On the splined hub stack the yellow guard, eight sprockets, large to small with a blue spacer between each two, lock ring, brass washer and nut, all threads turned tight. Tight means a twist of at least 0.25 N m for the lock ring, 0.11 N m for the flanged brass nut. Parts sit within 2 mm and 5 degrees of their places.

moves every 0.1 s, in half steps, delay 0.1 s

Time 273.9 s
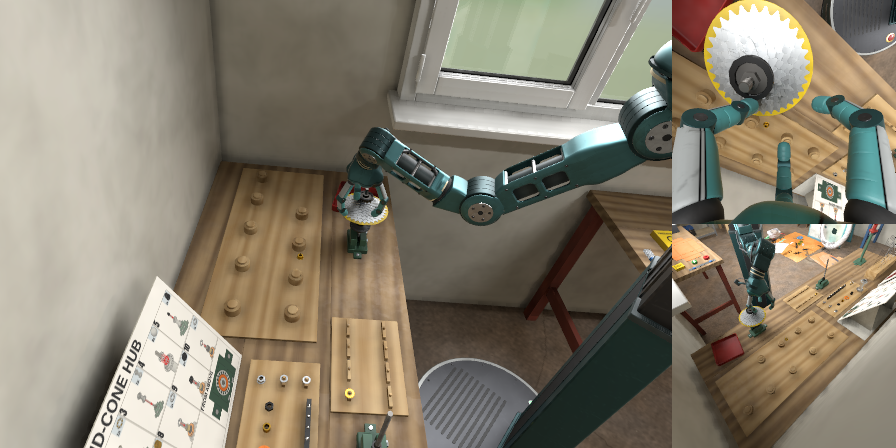C541 R535679483500600500507500400076t500452653i539523653m461523652e598639447

R499500530
R502500521t500504500
Rt500508500
R499500503t500508500
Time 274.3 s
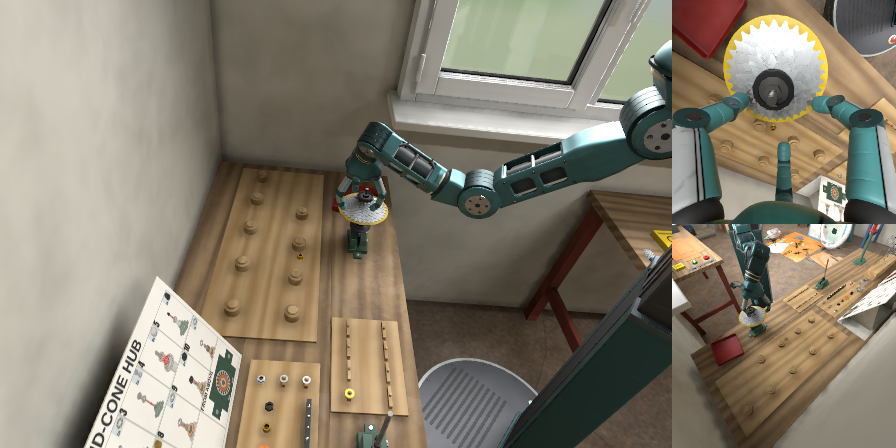C541 R535679488500600500507500400078t500450653i539523653m461523652e597638449

Rt500505500
hold
R507500502
R517500506
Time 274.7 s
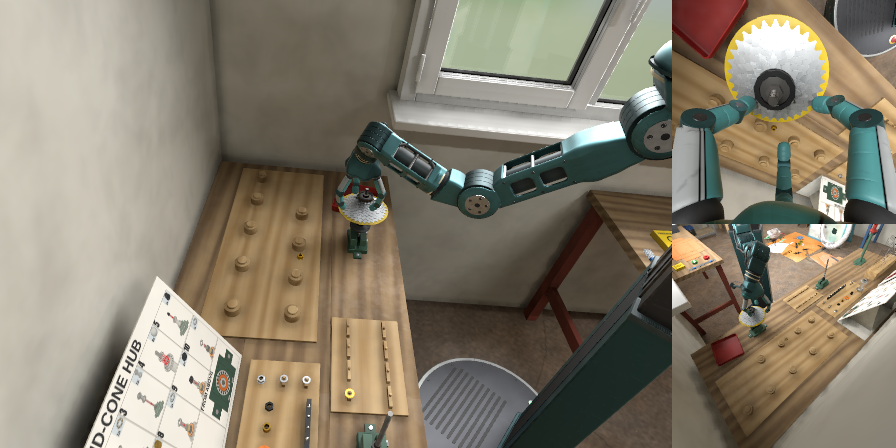C541 R536679488500600500507500400075t500454653i539523653m461523652e597638449

R528500506
R537500501
R541502495t500502499
R541502490t500505499
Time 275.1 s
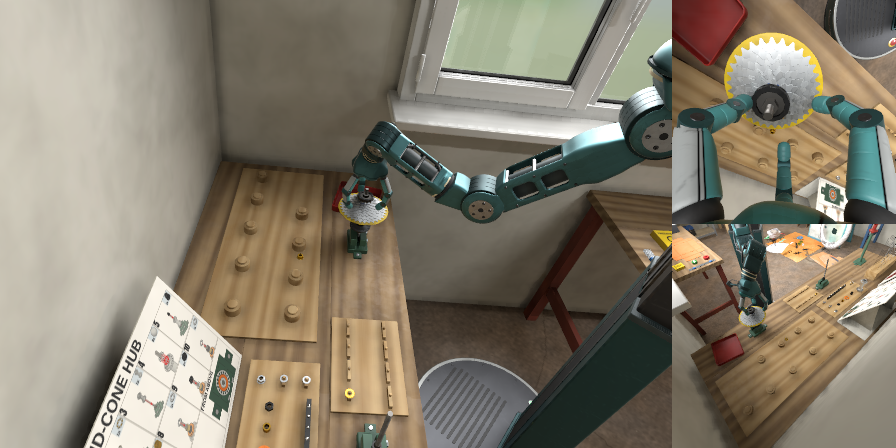C541 R540679489499600501507501400078t500449653i539523653m461523652e601641449

R538500483t500508499
R532500477t500511499
R526502473t500512499
R519502471t500512499
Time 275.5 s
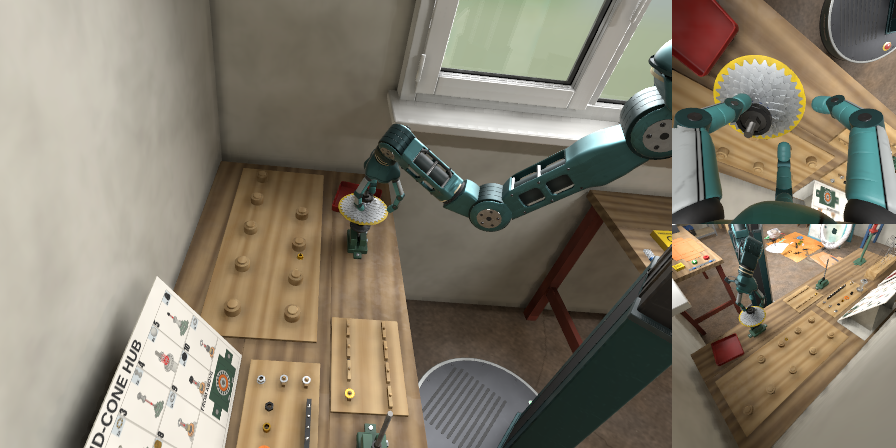C541 R549679486500600501506501400077t500451653i539523653m461523652e607647447

R509500469t500511498
R501500470
R493500475t500498500
R482500481t500494501
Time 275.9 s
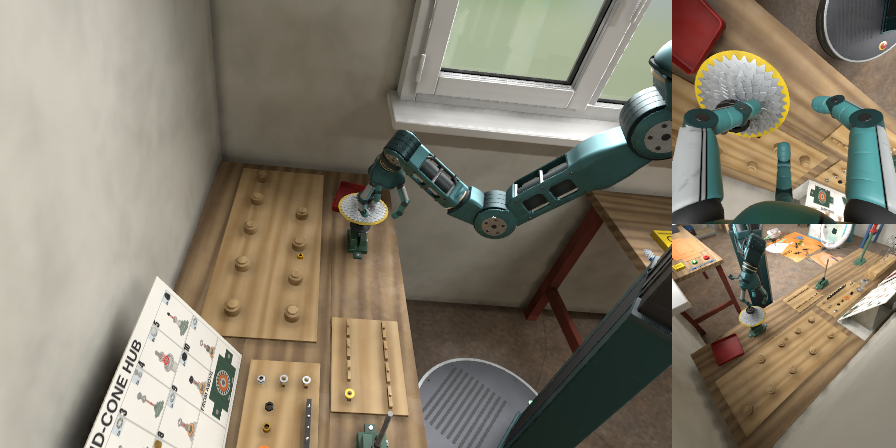C541 R549679480500600501507501400070t500461651i539523653m461523652e608648444

R471500492
R466500500
R460500507t500495501
R458500512t500492502
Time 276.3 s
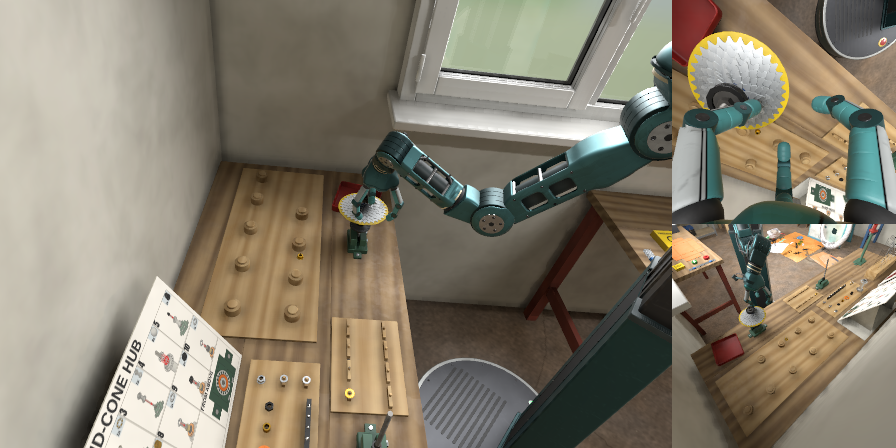C541 R544679478500600500506500400069t500463651i539523653m461523652e604645444

R460500518t500488502
R466502524t500485503
R475502529t500483503
R483502534t500483502
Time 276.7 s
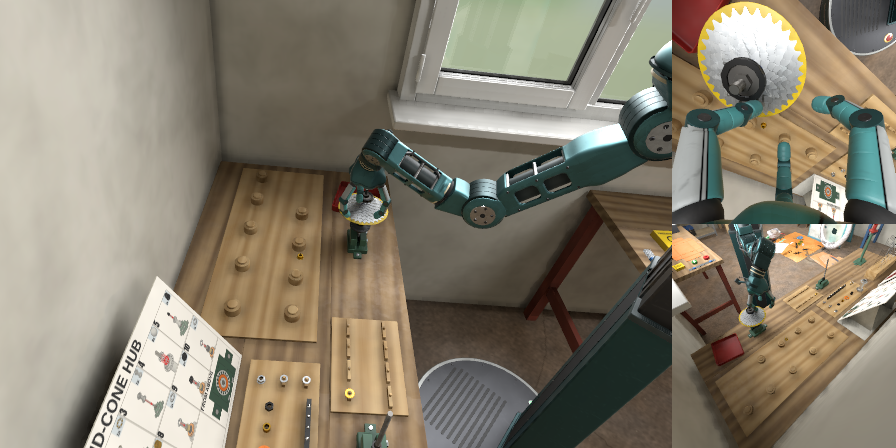C541 R537679480500600500507500400070t500461652i539523653m461523652e600641445

R492502535t500487501
R499500530t500492500
R507500523t500503500
R517500517t500508499
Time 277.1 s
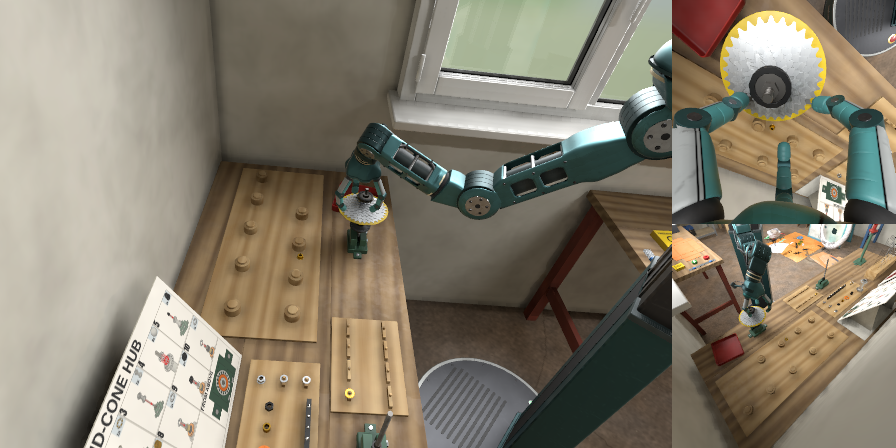C541 R536679488500600500507500400080t500446653i539523653m461523652e597638449

R527500509t500509499
R537500501
R539500496
R541502490
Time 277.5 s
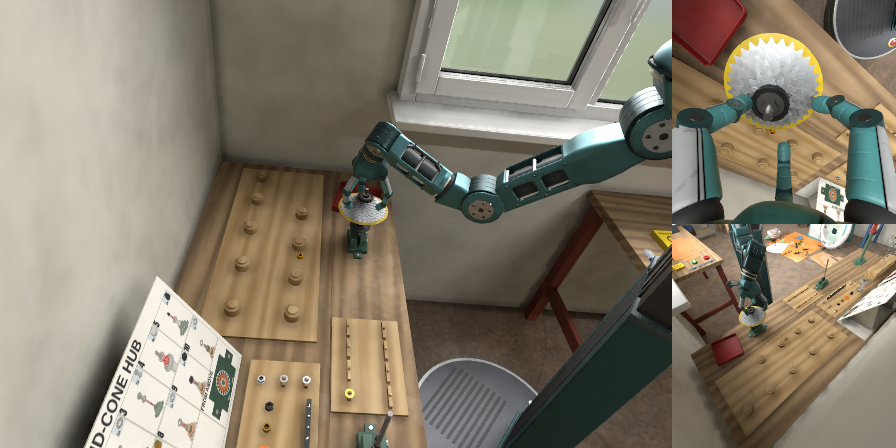C541 R541679489499600501507501400078t500448653i539523653m461523652e602643449

R537500484t500508499
R532500477t500510499
R526502473t500512499
R518502469t500512499
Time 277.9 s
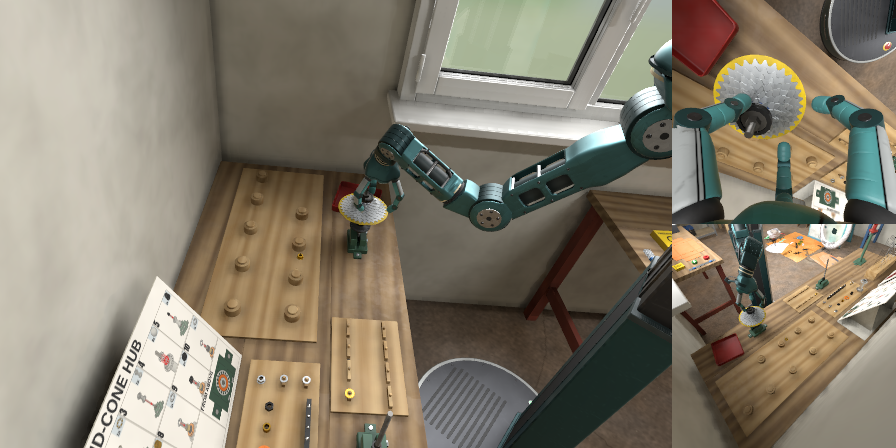C541 R549679486499600501506501400077t500451653i539523653m461523652e607647447

R511500468t500511499
R503500469
R493500475t500499500
R480500482t500495501
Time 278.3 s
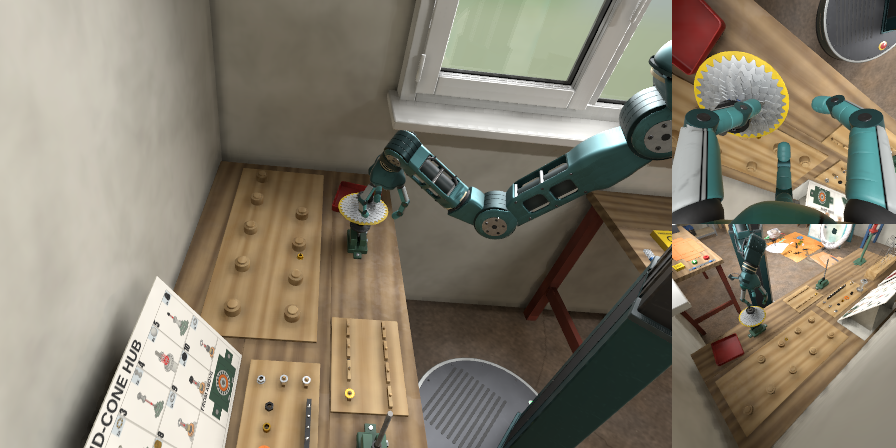C541 R549680480500600501507501400070t500461652i539523653m461523652e609648444

R471500492t500494501
R464500501
R460500507t500495501
R458500512t500492501
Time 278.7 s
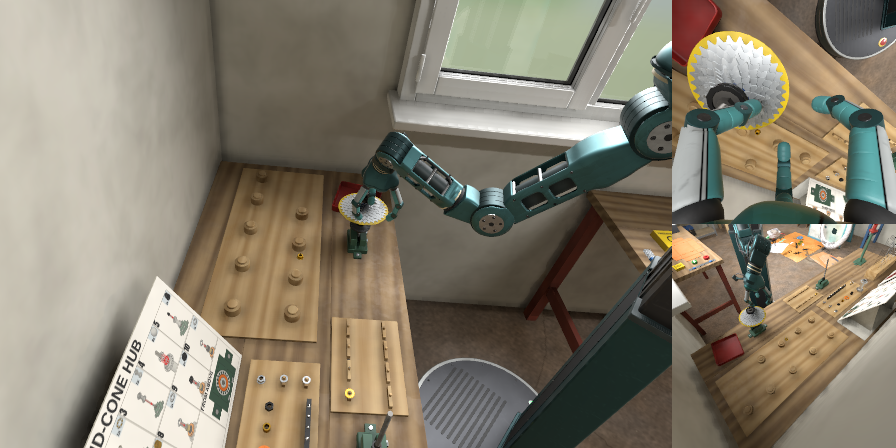C541 R544679478500600500506500400068t500463651i539523653m461523652e604645444

R462500517t500488501
R466500524t500485502
R473500530t500483502
R483500534t500483502
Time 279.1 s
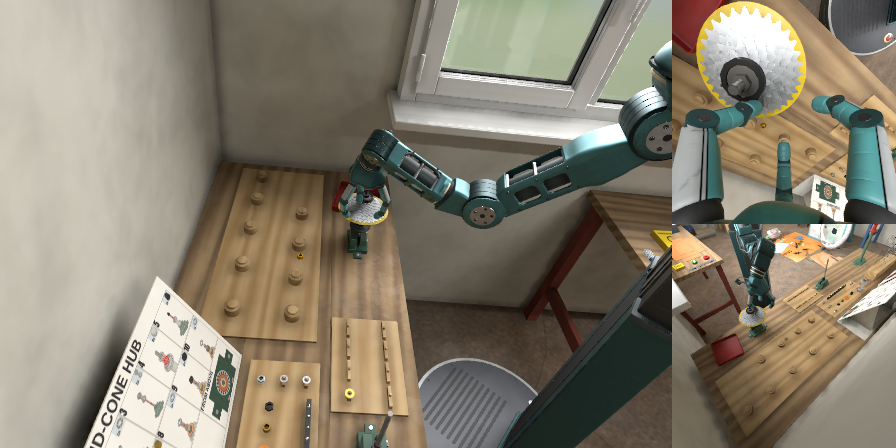C541 R536679481500600500507500400073t500457652i539523653m461523652e598640446

R494500534t500487501
R499500530t500493500
R507500523t500504500
R517500517t500508500
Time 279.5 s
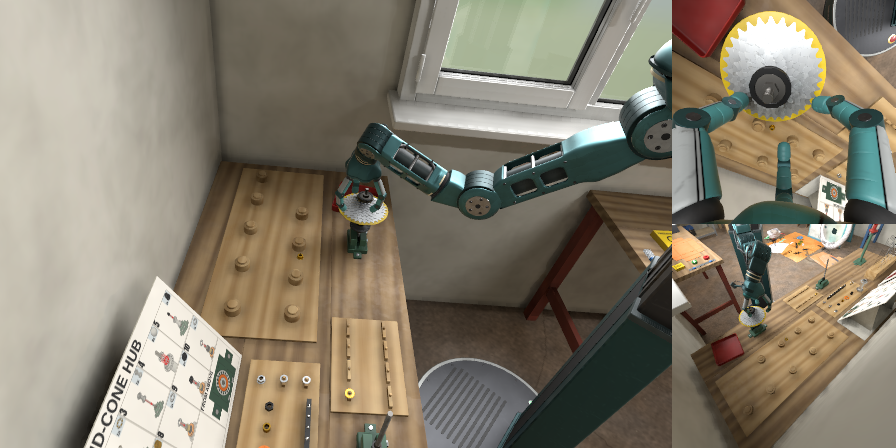C541 R536679488500600500507500400080t500446653i539523653m461523652e597638449

R527500509t500508500
R535500502t500505499
R539500496
R541502490t500505499
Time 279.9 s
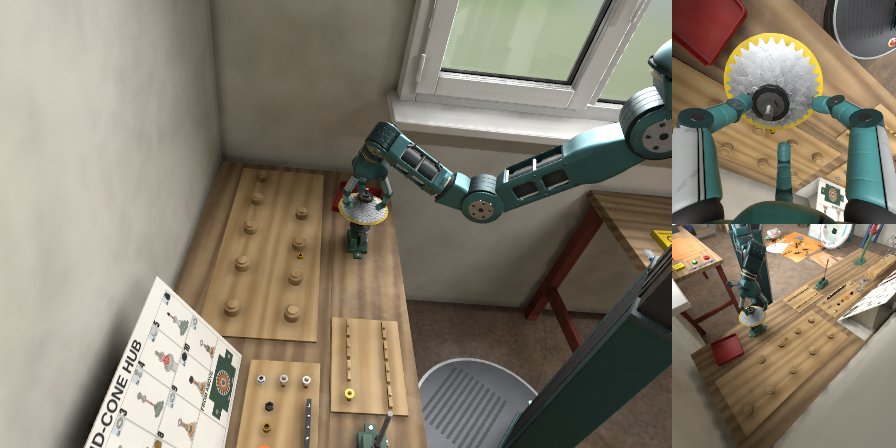C541 R541679489499600501507501400078t500448653i539523653m461523652e602643449

R537500484t500508499
R532500477t500511499
R526500473t500512499
R518500469t500512499
